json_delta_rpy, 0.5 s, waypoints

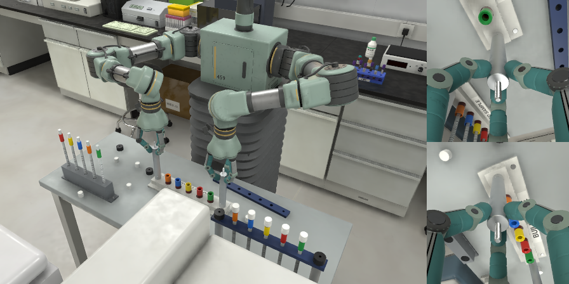R 466 -81 151, 0 0 -100, -61 79 0, 15, tips 0 -16 146, 14 7 146, -13 8 146. L 468 175 150, 0 0 -100, -100 -9 0, 15, tips 0 16 146, 14 -8 146, -14 -7 146. Base. Camera 1181 557 831, -71 -42 -57, -51 86 1

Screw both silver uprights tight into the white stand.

{"right": {"position": {"x": 0.0, "y": -0.4, "z": 1.2}, "rotation": {"roll": -0.1, "pitch": 0.0, "yaw": -71.2}, "grip": 0.01, "thumb": {"thumb_x": 0.0, "thumb_y": 20.7, "thumb_z": -11.3}, "index": {"index_x": -24.9, "index_y": -13.8, "index_z": -17.2}, "middle": {"middle_x": 24.7, "middle_y": -15.5, "middle_z": -18.0}}, "left": {"position": {"x": -0.1, "y": -0.6, "z": 1.5}, "rotation": {"roll": -0.1, "pitch": 0.1, "yaw": -32.5}, "grip": 0.01, "thumb": {"thumb_x": 0.0, "thumb_y": -18.9, "thumb_z": -10.4}, "index": {"index_x": -24.2, "index_y": 14.7, "index_z": -17.0}, "middle": {"middle_x": 25.8, "middle_y": 13.1, "middle_z": -18.0}}, "base": {"forward": -0.1, "left": 0.2, "turn_left": 0.0}}
